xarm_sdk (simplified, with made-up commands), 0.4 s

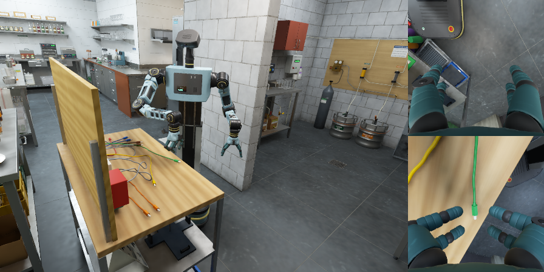R 460 -31 918, 0 0 -100, -90 43 0, 37, tips 19 -26 111, 19 27 111, -19 26 110, -19 -27 111. L 272 340 834, 0 0 -100, 0 100 0, 112, tips 19 66 131, 19 -66 131, -19 -66 131, -19 66 131. Base. Camera 1660 188 1540, -92 -3 -39, -6 100 5
right.set_servo_cartesian([459.8, -30.9, 917.9, -179.9, 0.1, -115.3])
right.set_gripper_position(280)
right.move_thumb(18.6, -26.3, 110.6)
right.move_index(18.6, 26.7, 111.0)
right.move_middle(-18.6, 26.2, 110.5)
right.move_ring(-18.6, -26.7, 111.0)
left.set_servo_cartesian([271.6, 340.2, 834.0, 179.9, -0.2, 180.0])
left.set_gripper_position(850)
left.move_thumb(18.6, 66.0, 131.1)
left.move_index(18.6, -66.1, 131.0)
left.move_middle(-18.6, -66.1, 131.1)
left.move_ring(-18.6, 66.0, 131.1)
base.move(0.0, 0.0, 0.0)

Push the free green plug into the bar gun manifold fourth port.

right.set_servo_cartesian([459.4, -35.4, 905.4, -180.0, -0.1, -114.8])
right.set_gripper_position(231)
right.move_thumb(18.6, -22.3, 109.5)
right.move_index(18.6, 23.7, 109.0)
right.move_middle(-18.6, 22.2, 109.4)
right.move_ring(-18.6, -18.7, 109.0)
left.set_servo_cartesian([271.8, 340.2, 834.0, 179.9, -0.1, 180.0])
left.move_thumb(18.6, 66.1, 131.0)
left.move_ring(-18.6, 66.1, 131.0)
base.move(0.1, 0.0, 0.0)
